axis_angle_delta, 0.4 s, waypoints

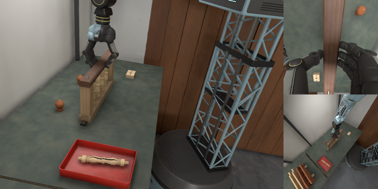R 671 23 196, 1 -1 -100, 93 -38 1, 38, tips 0 -31 175, 30 30 178, 0 30 178, -30 30 178. Camera 772 954 571, -28 -83 -49, -96 25 13

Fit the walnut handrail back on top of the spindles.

position: 0.0 0.0 -0.2; rotation: 0.27 -0.96 0.06 0.1; gripper: 3.8; thumb: 0.0 -0.1 0.0; index: 0.0 0.1 0.0; middle: 0.0 0.1 0.0; ring: 0.0 0.1 0.0
